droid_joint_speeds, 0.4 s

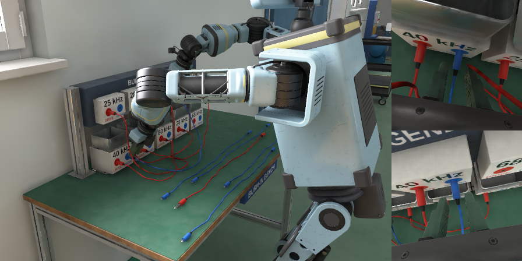R joints 124 20 -109 84 -101 66 -112, 632 -89 267, 50 0 -87, 1 -100 0, 26. L joints 108 31 -120 88 -122 48 -103, 613 192 70, 50 0 -87, 0 -100 0, 26. Torso joints 473. Base. Camera -240 1129 624, 49 -80 -35, -85 -52 0

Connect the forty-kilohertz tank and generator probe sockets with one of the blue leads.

[0.20, 0.21, 0.06, 0.53, 0.05, 0.20, 0.25, 0.77, 0.22, 0.34, 0.00, 0.76, -0.13, 0.32, 0.26, 0.76, 0.000, 0.000, 0.000, 0.000]
